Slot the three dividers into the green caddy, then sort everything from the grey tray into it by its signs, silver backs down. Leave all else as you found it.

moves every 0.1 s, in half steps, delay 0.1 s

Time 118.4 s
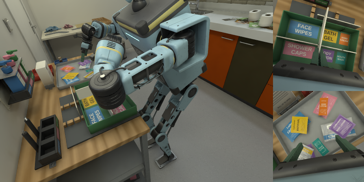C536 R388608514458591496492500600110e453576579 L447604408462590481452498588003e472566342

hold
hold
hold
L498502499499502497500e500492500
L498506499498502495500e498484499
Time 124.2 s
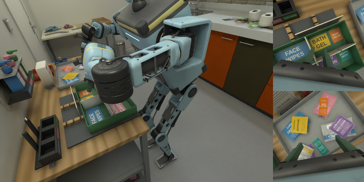C536 R388608514458591496492501600110e453576579 L428607406458590507516500599027e480552331

L466498494500538500503
L466500494500536500500
L465500496500538500500
L467500496500538500500
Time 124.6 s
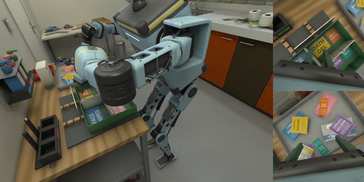C536 R388608514458591496492500600110e453576579 L420607405462590518543500590030e482552330

L467500495500538500500
L467502495500538500500
L467502495499538502500
L467502495499538502500
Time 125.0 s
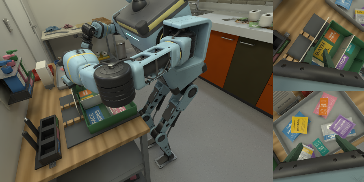C536 R388608514458591496492500600110e453576579 L413607403469590529567500574030e482554330

L467502495500536500500
L469502495500534500500
L477506497502528501500
L486512496500518500500
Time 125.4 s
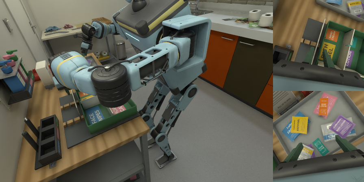C536 R388608514458591496492500600110e453576579 L406607402477590536585500553030e479556333

L495514498
L498506499499502502500
hold
L500500500500500500500
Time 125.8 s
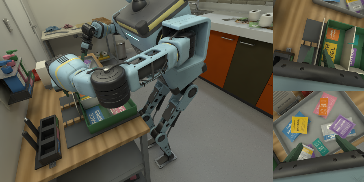C536 R388608514458591496492500600110e453576579 L405609402479590537588501548030e477558335

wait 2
L499516497500500500484e500500500
L497532497
L496538498
L500538500
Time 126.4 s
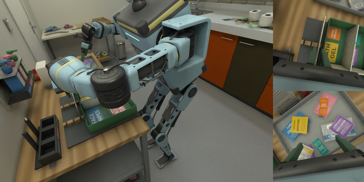C536 R388608514458591496492500600110e453576579 L404613402479590537588500548014e477559335

L500534500
L500528500500500500486
L502518501
L504508502
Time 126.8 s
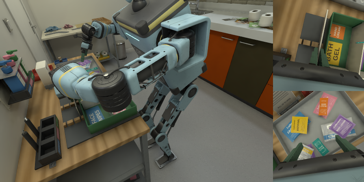C536 R388608514458591496492500600110e453576579 L404620402479590538588500548004e477563335

hold
hold
hold
L502486501
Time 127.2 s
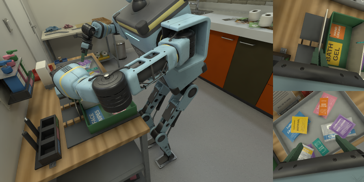C536 R388608514458591496492500600110e453576579 L404620402478590537588501548003e477563335

L502458501
L498422499
L502406501500498500500
L507420510500488500500
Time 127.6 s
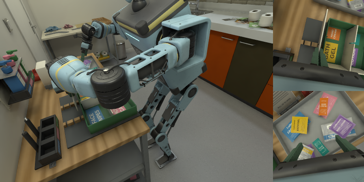C536 R388608514458591496492500600110e453576579 L405608402479590537588501548003e477559335

L512448516500476500500
L516476522500468500500
L519494526500464500500e503474499
L520502529502464501500
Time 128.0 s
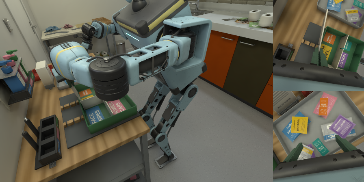C536 R388608514458591496492500600110e453576579 L408599406472590532576500564003e478551334

L520500529502464501500
L523502527501464498500
L522500525501462498500
L522502525500462500500
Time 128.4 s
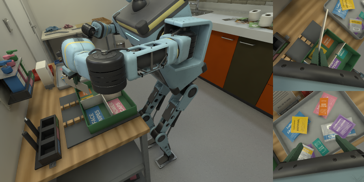C536 R388608514458591496492500600110e454576579 L412599412464590524556500583003e477547335

L523502527500462500500
L521500527500462500500
L522500525500462500500e477486532
L524500526500462500500e478482534
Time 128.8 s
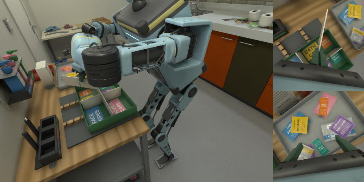C536 R388608514458591496492500600110e454576579 L417599418459590513530500596003e473544340

Re500498500 L524500526500462500500
L524500526500462500500
L524506526501462498500
L524498526502462501500
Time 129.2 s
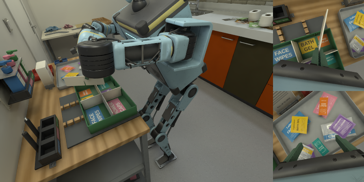C536 R388608514458591496492500600110e453576579 L423600423457590501501500600003e468542348

L524502526500462500500
L524500526500462500500e478490549
L526500526500462500500e480488550
L525502524500464500500
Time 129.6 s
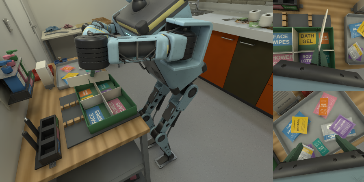C536 R388608514458590496492500600110e453576579 L428600429459590489472499596003e463541359

L521504522500468500500
L515506515500478500500
L509512508500488500500
L503510503
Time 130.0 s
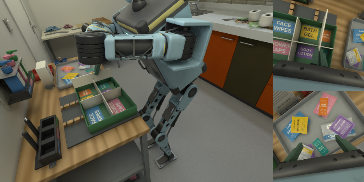C536 R388608514458591496492500600110e453576579 L432601433462590480453499588003e460541368

hold
hold
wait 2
L502506501501500498500
L504512502503500497500
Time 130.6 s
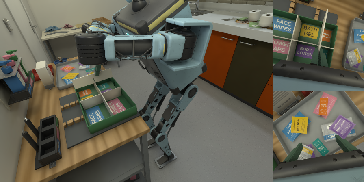C536 R388608514458591496492500600110e453576579 L433602434462591480452499588003e459542369

L503514499503500497500
L501512498502500496500
L500510500
L499510502
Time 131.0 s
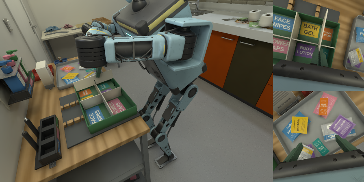C536 R388608514458591496492500600110e453576579 L433605433465592482452499588003e459544368

L500508500
L501506498
L500506500
L497506501
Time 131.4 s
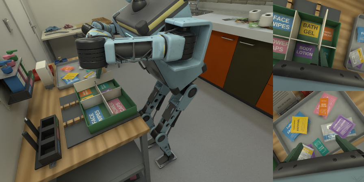C536 R388608514458591496492500600110e453576579 L433607433465592482452499588003e459545368

L497506503
hold
L500504500
L503504499
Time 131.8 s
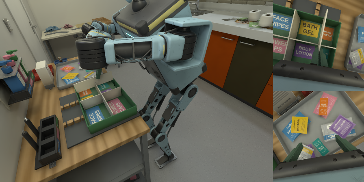C536 R388608514458591496492500600110e453576579 L432608434465592482452499587003e459546368

L503502497499502502500
L502504496
L501506498498500504500
L501506503498500504500
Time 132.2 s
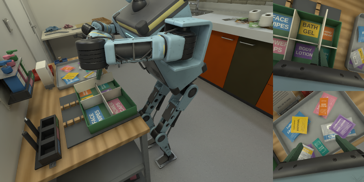C536 R388608514458591496492500600110e453576579 L433609433464591482452499588003e459546368

L500508504
L499508502499500502500
L500506500
hold
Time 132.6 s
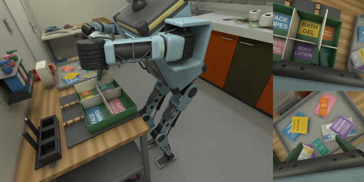C536 R388608514458591496492500600110e453576579 L433611434462591481452499588003e459547369

hold
hold
L500514500
L500528500
L502534501
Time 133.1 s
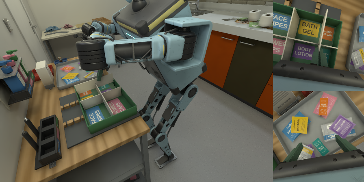C536 R388608514458591496492500600110e453576579 L433612434462591481452499588003e459547369

L502532501
L500526500
L500518500
L500508500
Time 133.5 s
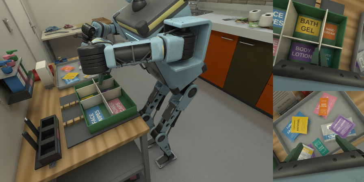C536 R388608514458591496492500600110e453576579 L433619434462590481452499588003e458552370

hold
L502506501
hold
L502506501500500500517
hold
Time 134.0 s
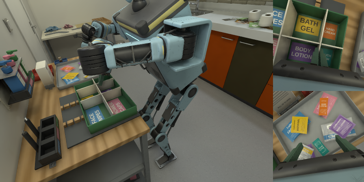C536 R388608514458591496492500600110e453576579 L433619434462590481452499588003e458552370

hold
hold
L500496500
L500476500
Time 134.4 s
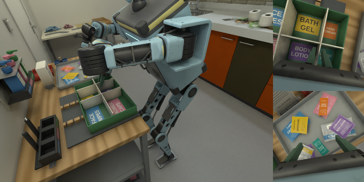C536 R388608514458591496492500600110e453576579 L433620434462590481452499588020e458552370

L498456499
L498450499e503466499
L500454500
L500472500
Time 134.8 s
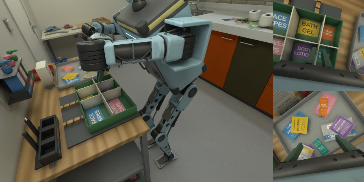C536 R388608514458591496492500600110e453576579 L433611434462590481452498588020e459548369

hold
hold
hold
R500494500 L500494500
R500478500e500494496 L500478500499500502500e503504497
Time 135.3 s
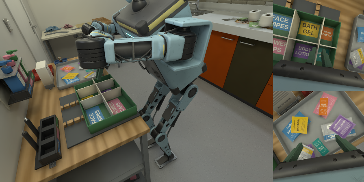C536 R388608514458591496492500600110e453576579 L433609434462590481452498588020e459545369

R498458499499500502500e501482494 L498458499e509498495
R498446499e500466496 L498448499499500502500e512486497
R500448500e499460497 L500448500e513482499
R500454500500500500500e500456500 L500454500e517476501
